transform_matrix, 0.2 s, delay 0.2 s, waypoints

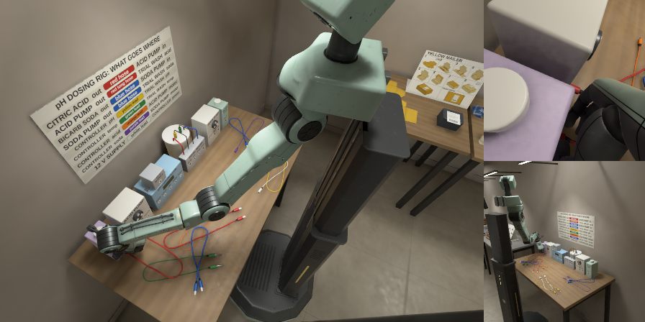R 619 311 913, 31 34 -89, -26 -86 -43, 12, tips 22 35 129, 23 78 131, 8 53 89, -13 49 79. Base. Camera 97 542 1976, 15 -61 -78, -96 -27 3
matrix: 0.914 -0.264 0.308 0.619 -0.366 -0.865 0.345 0.311 0.175 -0.428 -0.887 0.913; gripper: 0.012; thumb: 0.022 0.035 0.129; index: 0.023 0.078 0.131; middle: 0.008 0.053 0.089; ring: -0.013 0.049 0.079
base: 0.000 0.000 0.000

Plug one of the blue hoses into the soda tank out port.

matrix: 0.914 -0.262 0.311 0.580 -0.366 -0.864 0.345 0.300 0.178 -0.429 -0.885 0.943; thumb: 0.022 0.034 0.129; index: 0.023 0.079 0.131; middle: 0.008 0.053 0.088
base: 0.000 0.000 -0.001
